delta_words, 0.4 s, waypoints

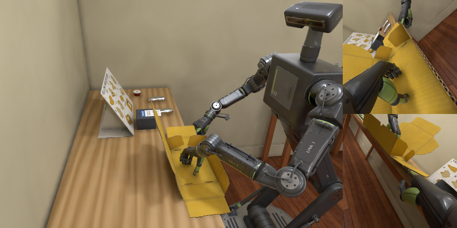R 175 816 1231, -25 93 -26, -64 -36 -67, 0, tips 31 81 90, 26 143 97, 5 40 64, -10 37 59, -21 38 54. L 110 747 901, -21 98 -5, 31 2 -95, 58, tips 15 -10 124, 21 -83 125, 4 -83 125, -12 -84 122, -28 -86 109. Base. Camera 1565, 1 47 88, 100 -2 0

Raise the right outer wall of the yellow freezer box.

R left 36 up 50 near 47 tipaway 4 ccw 10 tipright 3t500500500i501502498m500500500r500500500l500500500 L right 2 down 11 near 3 tipright 1 open 1t503500500i500500501m500499500r500500500l500501499 B500500500
